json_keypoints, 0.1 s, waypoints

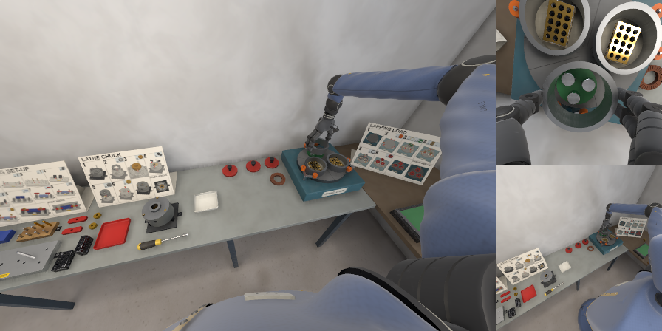R 848 -627 197, 0 1 -100, -21 98 1, 119, tips 0 -71 177, 15 70 178, -15 70 179. Base. Head -12 46. Camera 138 -28 856, 68 -14 -72, -21 -98 -1
{"arm": {"points": [848.0, -627.7, 316.8, 862.6, -695.0, 196.4, 833.4, -559.0, 197.2], "thumb": [0.0, -71.5, 177.3], "index": [15.2, 70.2, 178.4], "middle": [-15.2, 70.2, 178.6]}, "base": [0.0, 0.0, 0.000], "head": [-0.211, 0.803]}

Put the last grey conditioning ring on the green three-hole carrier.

{"arm": {"points": [848.0, -634.5, 316.1, 860.8, -694.6, 195.7, 835.0, -572.9, 196.5], "thumb": [0.0, -45.6, 178.1], "index": [15.2, 49.7, 179.5], "middle": [-15.2, 51.0, 179.4]}, "base": [0.0, -0.2, -0.001], "head": [-0.208, 0.804]}
